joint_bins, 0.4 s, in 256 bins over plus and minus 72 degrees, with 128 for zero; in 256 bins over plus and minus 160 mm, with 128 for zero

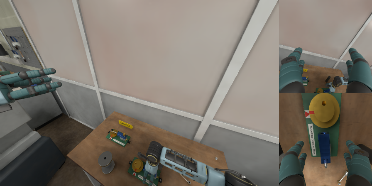R joints 33 30 -66 101 41 -89 92, 384 -90 53, 1 0 -100, 86 -51 1, 106, tips 19 -63 132, 19 60 133, -19 59 133, -19 -61 133. L joints 31 40 31 132 -90 82 -67, 428 258 620, 74 -67 -7, -59 -70 41, 112, tips 19 66 131, 19 -66 131, -19 -66 131, -19 66 131. Torso joints 750. Base. Camera 143 -4 737, 86 -5 -50, -6 -100 0

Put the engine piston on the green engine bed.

129 129 129 131 129 125 128 212 128 137 127 128 119 128 128 119 128 128 137 127 128 128 128 128 128 128 128 255 128 128 128 128 128 128 128 128 128 128 128 128 128 128 128 128
